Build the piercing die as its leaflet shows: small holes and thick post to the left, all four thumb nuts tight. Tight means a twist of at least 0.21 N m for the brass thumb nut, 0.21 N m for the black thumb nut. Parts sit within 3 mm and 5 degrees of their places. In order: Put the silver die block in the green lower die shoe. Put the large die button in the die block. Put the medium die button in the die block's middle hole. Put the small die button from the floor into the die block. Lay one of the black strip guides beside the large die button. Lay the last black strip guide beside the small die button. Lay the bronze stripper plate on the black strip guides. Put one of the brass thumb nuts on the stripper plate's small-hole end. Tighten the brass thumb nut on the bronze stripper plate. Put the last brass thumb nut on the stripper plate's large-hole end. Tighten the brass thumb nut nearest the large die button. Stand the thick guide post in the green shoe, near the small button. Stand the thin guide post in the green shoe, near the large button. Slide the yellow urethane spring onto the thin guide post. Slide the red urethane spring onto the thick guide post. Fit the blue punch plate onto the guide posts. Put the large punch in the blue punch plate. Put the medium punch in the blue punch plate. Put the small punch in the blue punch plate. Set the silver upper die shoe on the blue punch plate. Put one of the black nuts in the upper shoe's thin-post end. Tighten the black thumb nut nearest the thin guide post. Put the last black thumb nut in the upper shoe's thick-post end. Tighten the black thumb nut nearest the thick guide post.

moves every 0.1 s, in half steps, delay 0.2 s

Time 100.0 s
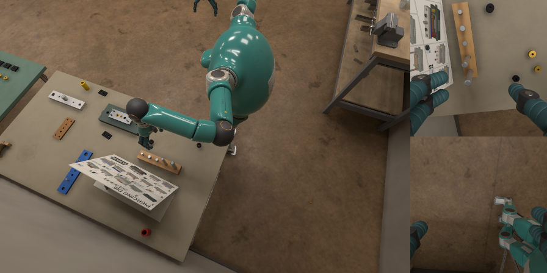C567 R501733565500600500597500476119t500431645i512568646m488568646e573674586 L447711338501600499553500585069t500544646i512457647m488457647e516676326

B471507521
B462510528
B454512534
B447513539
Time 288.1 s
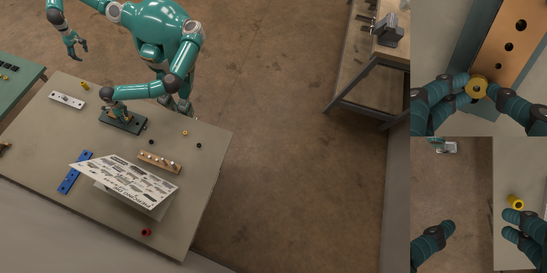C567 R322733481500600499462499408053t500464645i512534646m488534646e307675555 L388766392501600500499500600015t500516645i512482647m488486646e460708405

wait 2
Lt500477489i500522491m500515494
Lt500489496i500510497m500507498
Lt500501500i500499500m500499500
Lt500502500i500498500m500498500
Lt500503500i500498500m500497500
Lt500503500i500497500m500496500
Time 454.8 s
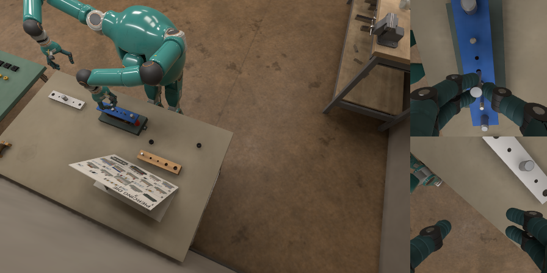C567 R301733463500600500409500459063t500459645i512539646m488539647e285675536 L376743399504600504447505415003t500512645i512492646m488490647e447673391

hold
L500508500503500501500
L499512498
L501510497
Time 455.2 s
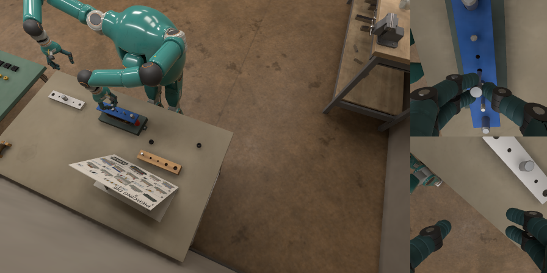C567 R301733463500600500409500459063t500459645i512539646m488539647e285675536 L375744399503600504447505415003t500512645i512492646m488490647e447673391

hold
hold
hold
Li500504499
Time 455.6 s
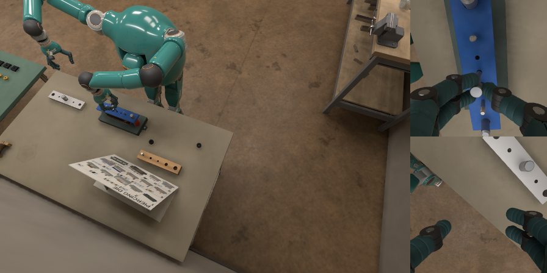C567 R301733463500600500409500459063t500459645i512539646m488539647e285675536 L376746399503600505447506415003t500512645i512492646m488490647e447675390

hold
L500502500
L500506500
L500510500
L500510500
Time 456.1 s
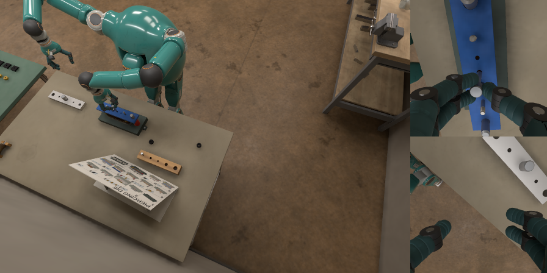C567 R301733463500600500409500459063t500459645i512539646m488539647e285675536 L376746399503600505447506415003t500512645i512492647m488490647e447675390

L500510500
L500510500
L500510500
L500510500
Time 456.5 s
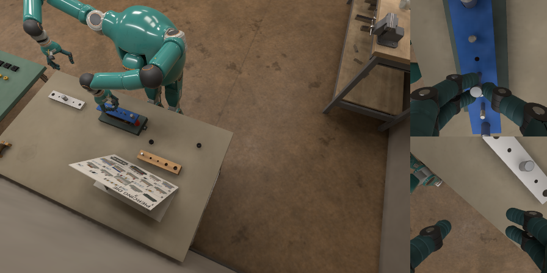C567 R301733463500600500409500459063t500459645i512539646m488539647e285675536 L376748399503600505447506415003t500512645i512492647m488490647e447676390

L500510500
L500510500
L500510500
L500510500m500509496
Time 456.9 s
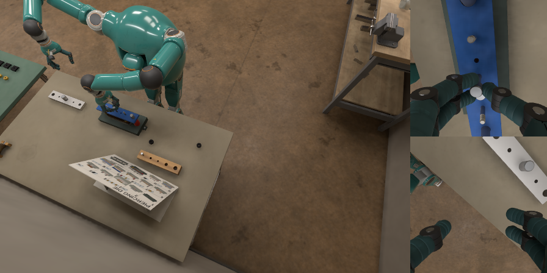C567 R301733463500600500409500459063t500459645i512539646m488539647e285675536 L376750399503600505447506415003t500512645i512492647m488490647e447677389

L500510500
L500510500
L500510500
L500508500
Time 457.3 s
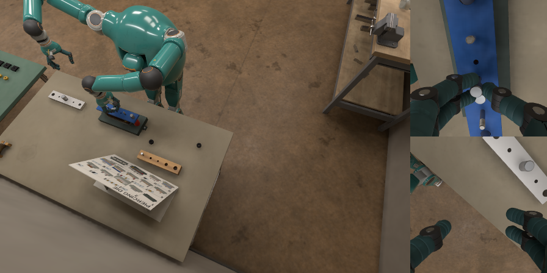C567 R301733463500600500409500459063t500459645i512539646m488539647e285675536 L376752399503600505447506415003t500512645i512492647m488490647e446678389

L500508500
L500510500
L500510500
L500510500
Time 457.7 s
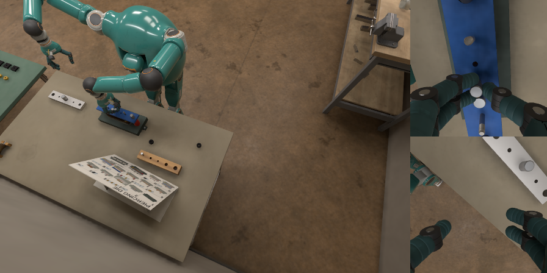C567 R301733463500600500409500459063t500459645i512539646m488539647e285675536 L376754399503600505447506415003t500512645i512492647m488490647e446679389

L500508500
hold
hold
hold
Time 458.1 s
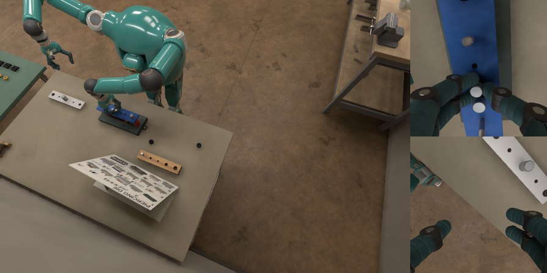C567 R301733463500600500409500459063t500459645i512539646m488539647e285675536 L376757399503600505447506415003t500512645i512492647m488490647e446680389

Lt500496498i500502499m500504498
Lt500501500i500501500m500501500
Lt500502500i500498500m500499500
Lt500502500i500497500m500497500
Lt500503500i500495500m500496500
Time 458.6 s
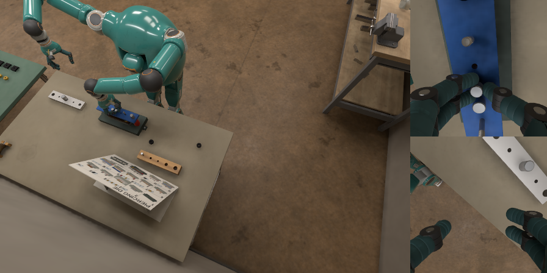C567 R301733463500600500409500459063t500459645i512539646m488539647e285675536 L376757399503600505447506415005t500513645i512492647m488490647e446680389

Lt500505500i500492500m500494500
Lt500504500
Lt500501500m500497500
Li500498500m500499500
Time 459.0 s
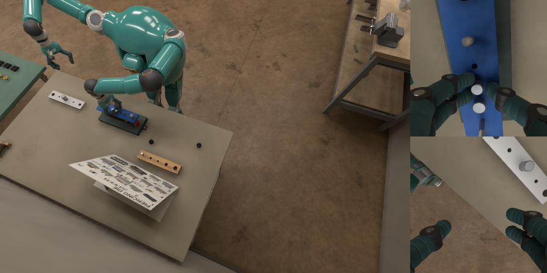C567 R301733463500600500409500459063t500459645i512539646m488539647e285675536 L376757399503600505447506415014t500517646i512486647m488485647e446680389

hold
L500496500
L500490500
L500480500
L500472500
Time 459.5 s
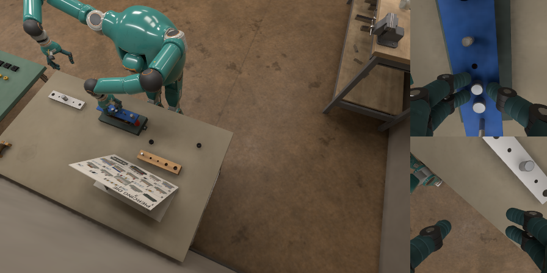C567 R301733463500600500409500459063t500459645i512539646m488539647e285675536 L376756399503600505447506415017t500517645i512483647m488483647e446680389

L500474500
L500486500
hold
hold
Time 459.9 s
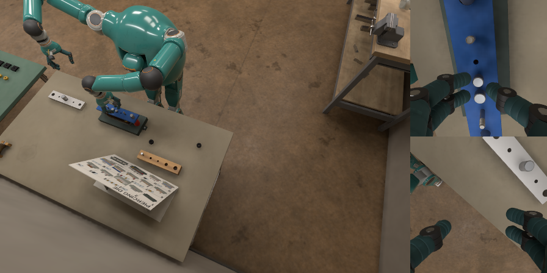C567 R301733463500600500409500459063t500459645i512539646m488539647e285675536 L376751399503600505447506415017t500517645i512483647m488483647e447678389

L504480494t500504500i500496500m500497500
L511460485t500506500i500495500m500495500e516474507
L527454461498500501500
L544462434
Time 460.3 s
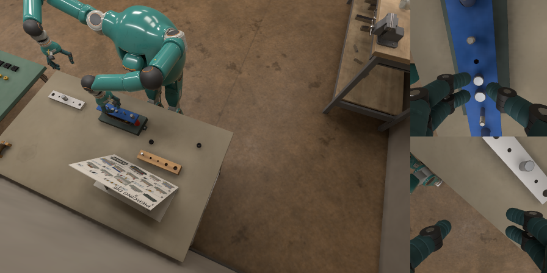C567 R301733463500600500409500459063t500459645i512539646m488539647e285675536 L376749399503600505447506415018t500518645i512483647m488483647e447677389

L554480420498500501500
L557494416
L558506414498500501500
L558514414496500502500
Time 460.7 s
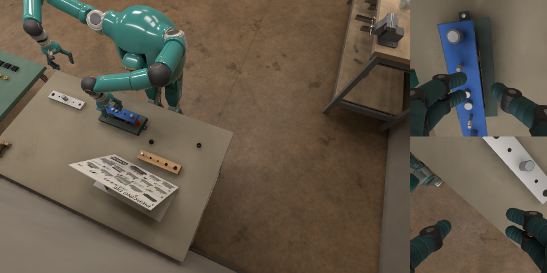C567 R301733463500600500409500459063t500459645i512539646m488539647e285675536 L384741386502600504447505415027t500523645i512478647m488478647e457674389

L557520416
L555524417
L554528420497500499500
L554532420496500500500
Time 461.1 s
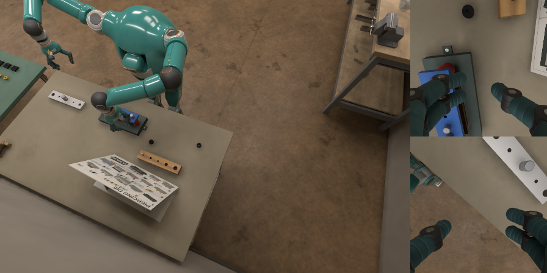C567 R301733463500600500409500459063t500459645i512539646m488539647e285675536 L397744367501600503447503415028t500523645i512478647m488478647e467677387

L552538420496500502500
L550542426
L539544443496500502500
L523538462
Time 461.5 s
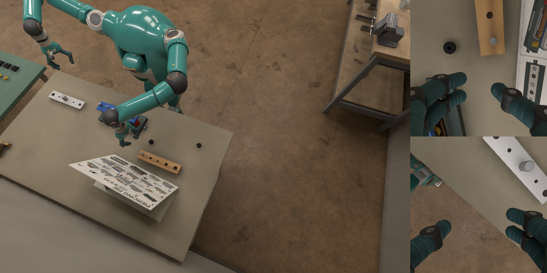C567 R301733463500600500409500459063t500459645i512539646m488539647e285675536 L409751350501600502447502415028t500523645i512478647m488478647e472683386

L512522482
hold
hold
hold
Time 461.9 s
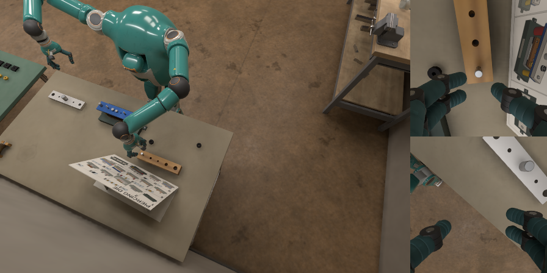C567 R301733463500600500409500459063t500459645i512539646m488539647e285675536 L415759341500600501447501415028t500523645i512478647m488478647e474689385

L500524500
L500544500e494514496
L499550503
L498540501
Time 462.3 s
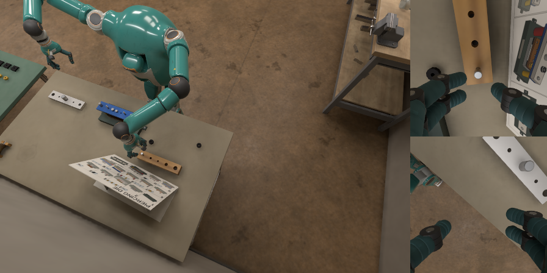C567 R301733463500600500409500459063t500459645i512539646m488539647e285675536 L415761341500600500447500415028t500523645i512478647m488478647e474689385

L500532500
L500522500
hold
L500504500
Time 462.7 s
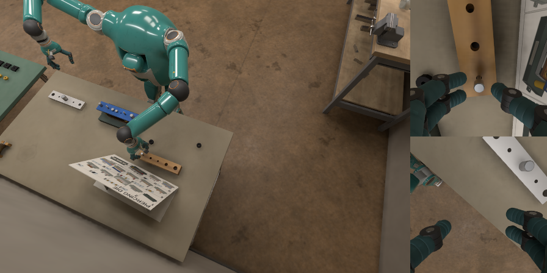C567 R301733463500600500409500459063t500459645i512539646m488539647e285675536 L415770341500600500447500415028t500523645i512478647m488478647e473693384

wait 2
Lt500496500i500505500m500505500
Lt500495500i500506500m500506500
Lt500495500
Lt500495500i500506500m500506500
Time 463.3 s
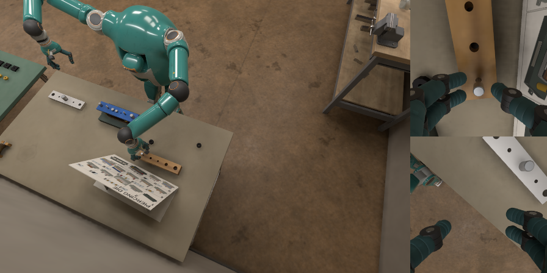C567 R301733463500600500409500459063t500459645i512539646m488539647e285675536 L415772341500600500447500415026t500523645i512479647m488479647e472694384

Lt500495500i500506500m500506500
Lt500495500i500506500m500506500
Lt500495500i500506500m500506500
Lt500495500i500506500m500506500
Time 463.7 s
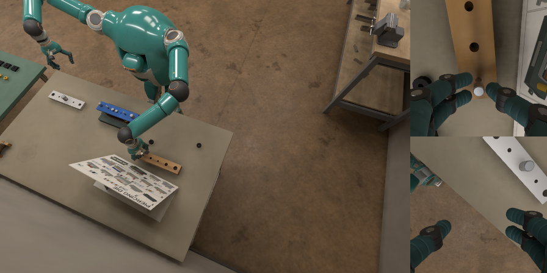C567 R301733463500600500409500459063t500459645i512539646m488539647e285675536 L415772341500600500447500415013t500516645i512486647m488486647e472694384

Lt500495500i500506500m500506500
Lt500498499i500502499m500502499
Lt500496497i500504497m500504497
Lt500492496i500506496m500506496
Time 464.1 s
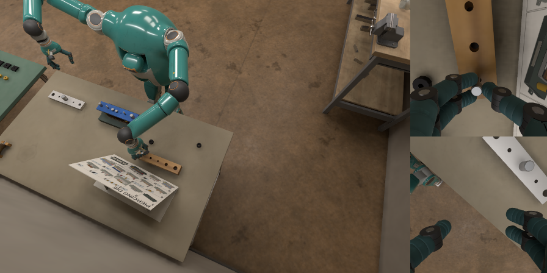C567 R301733463500600500409500459063t500459645i512539646m488539647e285675536 L415771341500600500447500415003t500512646i512492648m488492648e472694384

hold
hold
L500492500m500506498
L500484500
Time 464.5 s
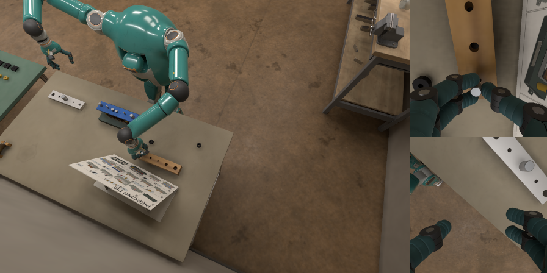C567 R301733463500600500409500459063t500459645i512539646m488539647e285675536 L415772341500600500447500415001t500511645i512493646m488493646e472694384

L500474500
L500470500
L500466500
L499464503
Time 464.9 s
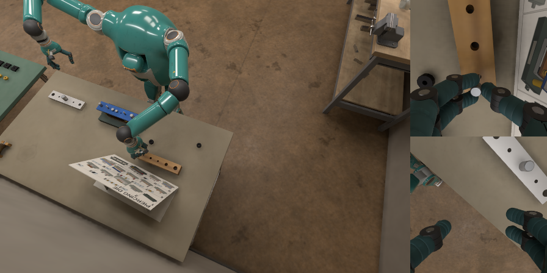C567 R301733463500600500409500459063t500459645i512539646m488539647e285675536 L415767341500600500447500415001t500510645i512493646m488493646e473692384

L495462509
L487458521
L474452543502500499500
L464448560504500498500
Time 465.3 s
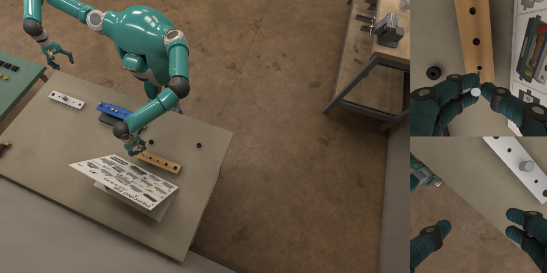C567 R301733463500600500409500459063t500459645i512539646m488539647e285675536 L414759342500600500447500415001t500510645i512493646m488493646e474688385

L458450571503500497500
L455454575503500497500
L454458577504500498500
L452462578504500498500e475468508
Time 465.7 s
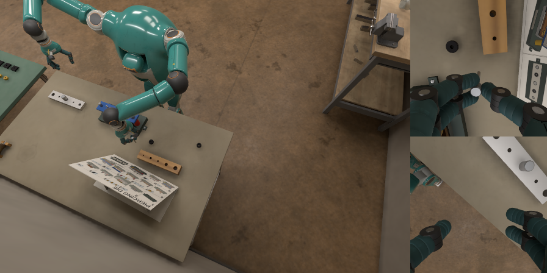C567 R301733463500600500409500459063t500459645i512539646m488539647e285675536 L406748356502600501447502415001t500510645i512493646m488493646e473682386

L452466578504500498500e469468508
L451470581506500498500
L452476582
L452482582504502498500
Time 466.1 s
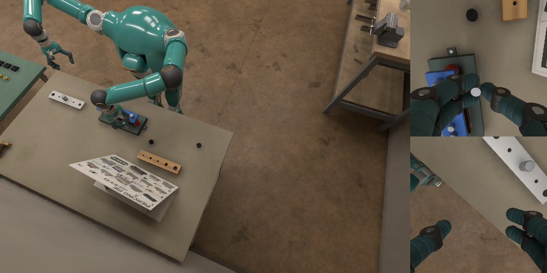C567 R301733463500600500409500459063t500459645i512539646m488539647e285675536 L396740373503600503447504415001t500510645i512493646m488493646e467675388

L452496582504502498500
L454512577504500498500
L466530555
L482538529502500499500
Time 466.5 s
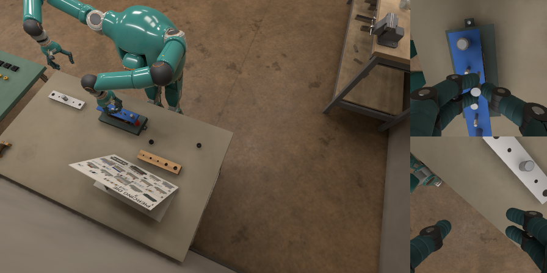C567 R301733463500600500409500459063t500459645i512539646m488539647e285675536 L385738391504600506447507416001t500510645i512493646m488493646e458672390

L494526511
hold
hold
hold
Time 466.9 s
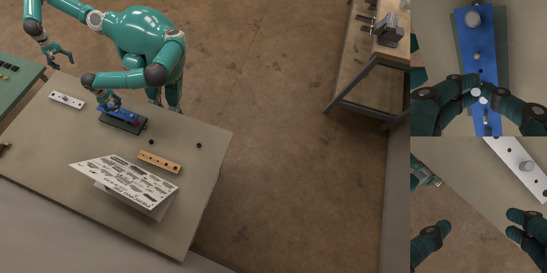C567 R301733463500600500409500459063t500459645i512539646m488539647e285675536 L381744397505600507447508416001t500510645i512493646m488493646e452674390

L499508498499500503500
L499514498498500505500
L500510500
hold
hold
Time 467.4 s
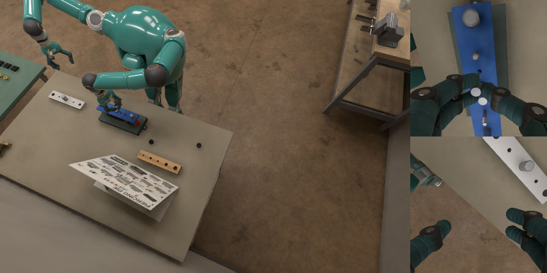C567 R301733463500600500409500459063t500459645i512539646m488539647e285675536 L381745397503600506447507416001t500510645i512493646m488493646e453674389

hold
L500502500
L502504499
L502508499
L500510500
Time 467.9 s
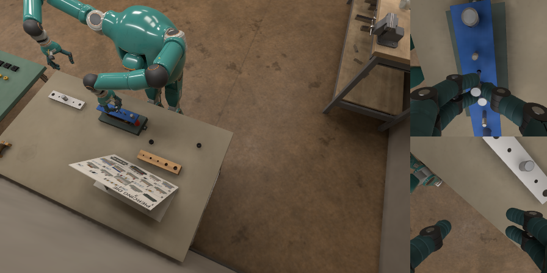C567 R301733463500600500409500459063t500459645i512539646m488539647e285675536 L381746397503600506447506416001t500510645i512493646m488493646e453675389

L500512500
L500512500
L500510500
L500510500
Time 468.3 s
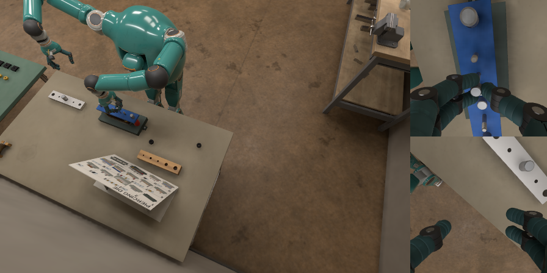C567 R301733463500600500409500459063t500459645i512539646m488539647e285675536 L381748397503600506447506416001t500510645i512493646m488493646e453676389

L500512500
L500512500
L500510500
L500510500
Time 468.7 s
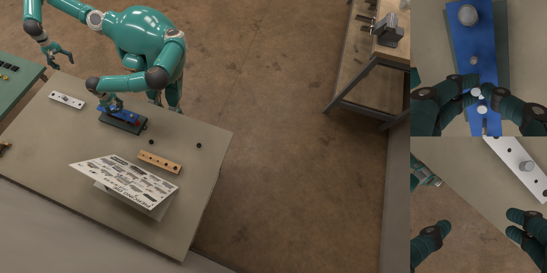C567 R301733463500600500409500459063t500459645i512539646m488539647e285675536 L381751397503600506447506416001t500510645i512493646m488493646e452677388

L500510500
L500510500
L500510500
L500510500
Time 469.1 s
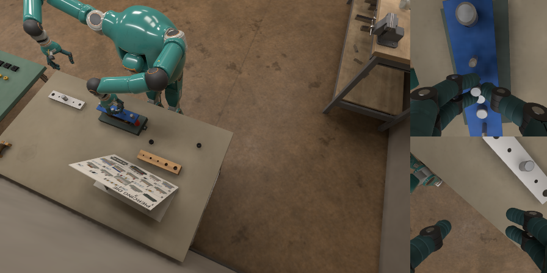C567 R301733463500600500409500459063t500459645i512539646m488539647e285675536 L381753397503600506447506416001t500510645i512493646m488493646e452678388

L500510500e496498502
L500512500
L500510500
L500510500
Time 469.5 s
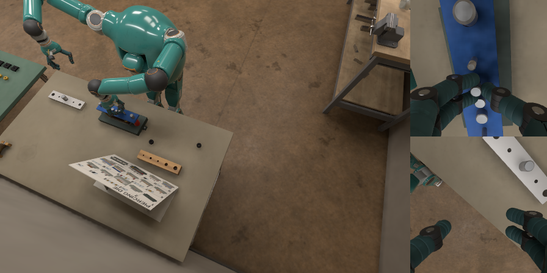C567 R301733463500600500409500459063t500459645i512539646m488539647e285675536 L381755397503600506447506416001t500510645i512493646m488493646e452679388

L500506500
hold
hold
Lt500494497i500504498m500504498
